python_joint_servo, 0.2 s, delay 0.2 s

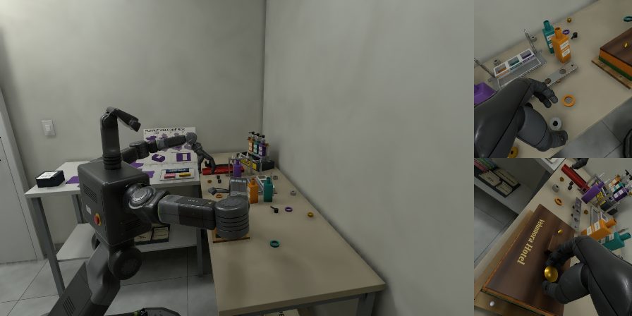R joints 121 75 -121 121 99 -46 -9, 409 -253 88, 0 0 -100, 64 77 0, 21, tips 14 28 124, 24 64 125, 7 64 126, -10 42 56, -22 41 52. L joints 94 34 -82 63 114 -71 -14, 587 142 143, -29 -18 -94, -68 73 7, 50, tips 15 -14 125, 24 -79 125, 6 -79 125, -10 -40 66, -21 -39 60. Torso joints 267. Base. Camera -337 -991 719, 69 65 -32, 69 -73 0
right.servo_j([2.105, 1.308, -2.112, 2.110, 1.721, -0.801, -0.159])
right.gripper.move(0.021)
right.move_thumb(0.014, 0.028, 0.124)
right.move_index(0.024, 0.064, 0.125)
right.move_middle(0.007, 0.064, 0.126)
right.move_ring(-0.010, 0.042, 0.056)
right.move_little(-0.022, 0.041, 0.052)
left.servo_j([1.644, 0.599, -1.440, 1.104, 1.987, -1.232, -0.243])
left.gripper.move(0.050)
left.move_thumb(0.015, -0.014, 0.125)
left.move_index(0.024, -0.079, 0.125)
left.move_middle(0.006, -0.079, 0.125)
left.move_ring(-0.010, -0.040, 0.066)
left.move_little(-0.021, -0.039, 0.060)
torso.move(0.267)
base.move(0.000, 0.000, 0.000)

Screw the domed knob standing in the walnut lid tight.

right.servo_j([2.045, 1.281, -2.025, 2.320, 1.093, -1.032, 0.967])
right.gripper.move(0.005)
right.move_thumb(0.016, 0.040, 0.121)
right.move_index(0.023, 0.061, 0.124)
right.move_middle(0.006, 0.057, 0.123)
right.move_ring(-0.011, 0.042, 0.056)
right.move_little(-0.021, 0.040, 0.052)
left.servo_j([1.652, 0.600, -1.438, 1.106, 1.988, -1.236, -0.240])
left.gripper.move(0.049)
left.move_ring(-0.010, -0.040, 0.065)
torso.move(0.265)
